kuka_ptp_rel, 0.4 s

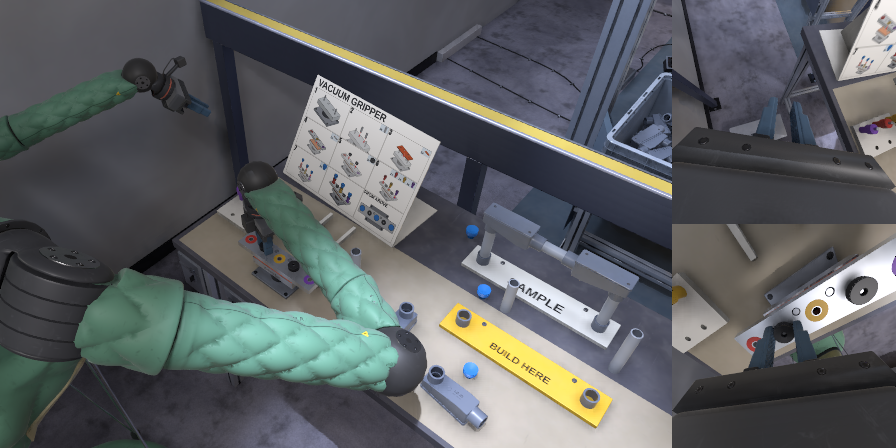R joints 46 48 -64 121 -119 96 96, 604 -177 81, -1 1 -100, -51 -86 0, 26. L joints 39 41 -40 99 -123 58 -3, 897 222 158, 55 -45 -70, -62 -78 1, 19. Torso joints 745. Camera -143 -794 1153, 60 34 -72, 49 -87 0

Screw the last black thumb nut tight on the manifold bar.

R: PTP_REL {A1 -1.98, A2 -0.66, A3 2.43, A4 0.05, A5 -0.85, A6 1.25, A7 15.64}
R: GRIP(0.0)
